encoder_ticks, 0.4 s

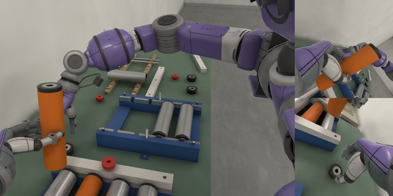R joints 121 31 -107 65 -51 49 125, 629 -100 867, 1 1 -100, 31 95 1, 58, tips 15 10 125, 23 83 126, 6 83 125, -10 40 66. L joints 89 41 -57 78 139 -56 13, 556 42 1013, -51 -85 -15, -86 50 8, 42, tips 15 -18 124, 21 -75 125, 3 -75 125, -13 -75 121. Torso joints 372. Base. Camera 266 411 1345, 18 -84 -51, -98 -21 1
3430,2404,830,2784,1468,2605,3471,58,15,10,125,23,83,126,6,83,125,-10,40,66,3066,2514,1405,2938,3628,1408,2193,42,15,-18,124,21,-75,125,3,-75,125,-13,-75,121,372,0,0,2048

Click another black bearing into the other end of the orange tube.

3409,2399,832,2773,1467,2594,3457,58,15,10,125,23,83,126,6,83,125,-10,40,66,3067,2514,1405,2939,3629,1407,2193,27,16,-42,119,22,-62,123,4,-69,124,-12,-71,120,372,0,0,2048
